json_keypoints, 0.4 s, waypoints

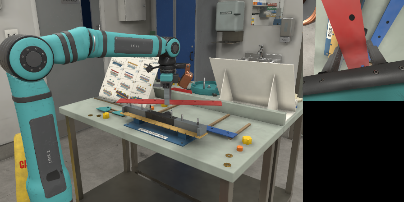R 547 -185 138, 0 -1 -100, 96 29 0, 57. Base. Camera -461 -635 477, 85 44 -30, 46 -89 -3
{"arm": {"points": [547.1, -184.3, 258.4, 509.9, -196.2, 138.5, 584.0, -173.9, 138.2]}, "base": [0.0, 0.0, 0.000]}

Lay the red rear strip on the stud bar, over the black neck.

{"arm": {"points": [519.1, -159.9, 253.6, 485.3, -153.4, 133.8, 551.5, -165.5, 133.4]}, "base": [-0.1, -0.1, 0.000]}
